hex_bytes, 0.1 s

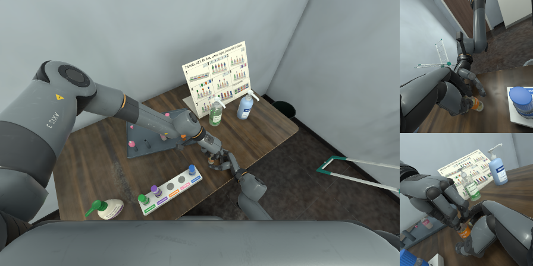R 63 688 301, -89 40 24, 26 -1 97, 54, tips 17 12 123, 27 82 125, 6 82 124, -13 40 66. L 53 652 299, 6 100 0, -94 5 34, 7, tips 17 -35 123, 24 -55 124, 6 -62 124, -14 -43 56. Base. Head 0 57. Camera 727, 0 84 55, 100 0 0

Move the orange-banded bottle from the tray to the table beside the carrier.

800800800800800800714800800800800800800800800800800800800800800800800800800FFF7FA86D8208007D980D8007B3828800800800800800800800800
